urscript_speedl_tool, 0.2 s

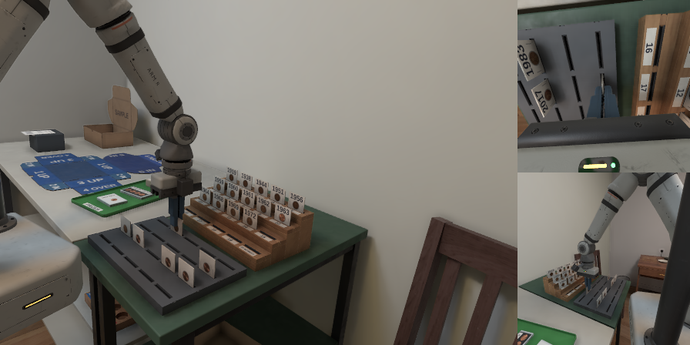R -172 369 797, 0 100 0, 71 1 70, 3. Base. Camera 1238, 2 28 96, 100 -8 0

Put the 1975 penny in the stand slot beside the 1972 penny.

speedl(in_tool([0.000, 0.000, 0.000, 0.00, 0.00, -0.01]), a=5)
rq_move(244)
set_base([0.000, 0.000, 0.00])
